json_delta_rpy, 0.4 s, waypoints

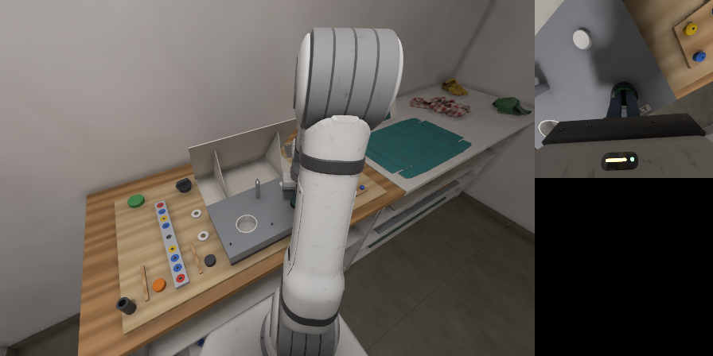R 377 -218 79, 0 0 -100, -50 -87 0, 8. Base. Camera -3 110 660, 64 -35 -69, -48 -88 0

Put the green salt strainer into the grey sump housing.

{"arm": {"position": {"x": -0.2, "y": 0.1, "z": -3.9}, "rotation": {"roll": 0.0, "pitch": -0.1, "yaw": 0.0}, "grip": 0.04}}
